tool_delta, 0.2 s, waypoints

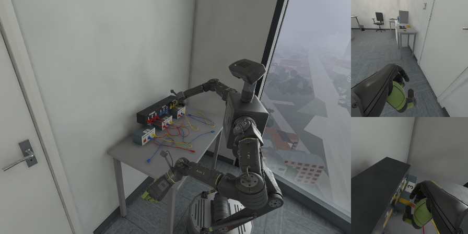R 49 725 1598, -35 91 21, 51 0 86, 9, tips 18 30 106, 18 64 108, 6 43 74, -10 40 66, -21 39 59. L -104 697 579, -56 77 30, 47 0 88, 12, tips 17 -28 106, 18 -66 108, 7 -44 74, -10 -41 66, -21 -39 60. Base. Camera 1609, 2 46 89, 100 -5 0

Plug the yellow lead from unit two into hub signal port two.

R494497499500500500494t500504500i501495500m500500500r500500500l501500500 L500500500500500500500t500500500m500500500r500500500l500500500 B500500500
